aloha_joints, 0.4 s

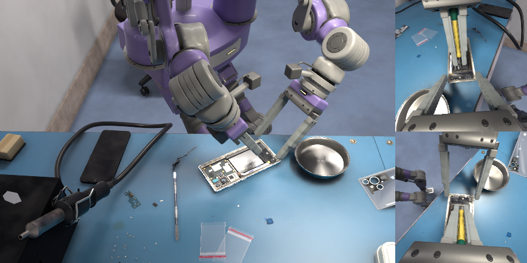R joints 24 20 122 33 88 75, 418 -261 804, 11 49 -87, 98 -22 0, 11. L joints -25 35 119 38 75 93, 428 -219 794, -15 -65 -74, -97 23 0, 70. Torso joints 225. Camera 764 -653 1365, -58 42 -70, 64 77 -7
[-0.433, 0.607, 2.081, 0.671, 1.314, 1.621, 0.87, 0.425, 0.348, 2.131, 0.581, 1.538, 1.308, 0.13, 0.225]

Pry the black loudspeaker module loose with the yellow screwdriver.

[-0.434, 0.611, 2.084, 0.671, 1.313, 1.622, 0.87, 0.424, 0.360, 2.147, 0.582, 1.539, 1.315, 0.00, 0.225]
